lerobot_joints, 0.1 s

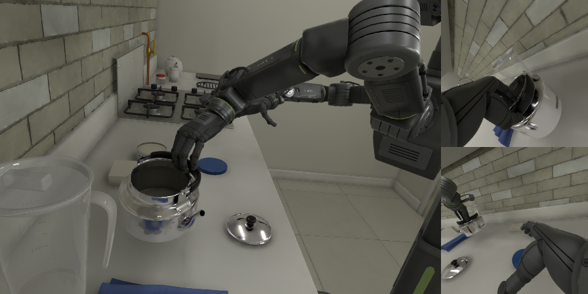R joints 74 14 -81 87 -78 32 -149, 460 198 1059, -51 64 -57, 73 67 10, 81, tips 13 -31 89, 18 110 90, 3 111 90, -11 111 88, -26 105 70. L joints 5 122 -26 117 63 -81 121, 353 587 1075, -1 23 -97, 2 -97 -23, 18, tips 9 -24 103, 15 -55 105, 4 -55 106, -10 -57 101, -23 -51 92. Torso joints 749. Camera -47 971 1366, 58 -71 -40, -74 -67 12
{"right_j1.pos": 73.9, "right_j2.pos": 13.6, "right_j3.pos": -81.1, "right_j4.pos": 87.4, "right_j5.pos": -77.7, "right_j6.pos": 31.5, "right_j7.pos": -148.7, "right_grip.pos": 100, "right_thumb_x.pos": 12.5, "right_thumb_y.pos": -31.5, "right_thumb_z.pos": 88.7, "right_index_x.pos": 17.8, "right_index_y.pos": 110.3, "right_index_z.pos": 89.8, "right_middle_x.pos": 3.4, "right_middle_y.pos": 110.6, "right_middle_z.pos": 90.5, "right_ring_x.pos": -10.7, "right_ring_y.pos": 111.1, "right_ring_z.pos": 87.6, "right_little_x.pos": -26.3, "right_little_y.pos": 105.1, "right_little_z.pos": 69.7, "left_j1.pos": 4.9, "left_j2.pos": 121.8, "left_j3.pos": -25.8, "left_j4.pos": 117.1, "left_j5.pos": 63.1, "left_j6.pos": -80.9, "left_j7.pos": 121.3, "left_grip.pos": 23, "left_thumb_x.pos": 9.5, "left_thumb_y.pos": -23.5, "left_thumb_z.pos": 103.5, "left_index_x.pos": 15.1, "left_index_y.pos": -54.5, "left_index_z.pos": 105.1, "left_middle_x.pos": 3.9, "left_middle_y.pos": -54.6, "left_middle_z.pos": 105.9, "left_ring_x.pos": -9.7, "left_ring_y.pos": -56.7, "left_ring_z.pos": 101.3, "left_little_x.pos": -23.4, "left_little_y.pos": -50.6, "left_little_z.pos": 92.0, "t1.pos": 749.2}

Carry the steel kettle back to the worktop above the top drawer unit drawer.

{"right_j1.pos": 74.0, "right_j2.pos": 13.6, "right_j3.pos": -81.1, "right_j4.pos": 87.6, "right_j5.pos": -77.8, "right_j6.pos": 31.5, "right_j7.pos": -148.5, "right_grip.pos": 100, "right_thumb_x.pos": 12.8, "right_thumb_y.pos": -31.6, "right_thumb_z.pos": 88.6, "right_index_x.pos": 17.7, "right_index_y.pos": 109.4, "right_index_z.pos": 89.7, "right_middle_x.pos": 3.3, "right_middle_y.pos": 110.6, "right_middle_z.pos": 90.5, "right_ring_x.pos": -10.6, "right_ring_y.pos": 111.2, "right_ring_z.pos": 87.5, "right_little_x.pos": -26.3, "right_little_y.pos": 105.1, "right_little_z.pos": 69.6, "left_j1.pos": -8.9, "left_j2.pos": 122.9, "left_j3.pos": -18.5, "left_j4.pos": 111.9, "left_j5.pos": 67.2, "left_j6.pos": -81.6, "left_j7.pos": 129.3, "left_grip.pos": 4, "left_thumb_x.pos": 14.0, "left_thumb_y.pos": -59.7, "left_thumb_z.pos": 86.3, "left_index_x.pos": 16.8, "left_index_y.pos": -31.9, "left_index_z.pos": 95.3, "left_middle_x.pos": 4.3, "left_middle_y.pos": -39.5, "left_middle_z.pos": 98.2, "left_ring_x.pos": -10.4, "left_ring_y.pos": -51.3, "left_ring_z.pos": 100.6, "left_little_x.pos": -23.4, "left_little_y.pos": -50.6, "left_little_z.pos": 92.0, "t1.pos": 748.9}
